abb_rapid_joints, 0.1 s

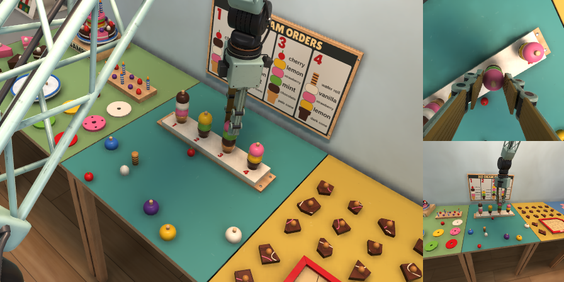R joints -14 53 97 0 30 54, 829 195 142, 0 0 -100, -64 -76 0, 42. Torso joints 224. Camera 62 -288 883, 60 43 -67, 64 -76 9
MoveAbsJ [-13.7,53.3,96.6,0.0,30.1,53.8], vmax, fine, tool0;
g_MoveTo 41.8;
Set_torso [223.9];

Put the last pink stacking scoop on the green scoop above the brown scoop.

MoveAbsJ [-13.7,53.4,96.5,0.0,30.1,53.8], vmax, fine, tool0;
g_MoveTo 56.1;
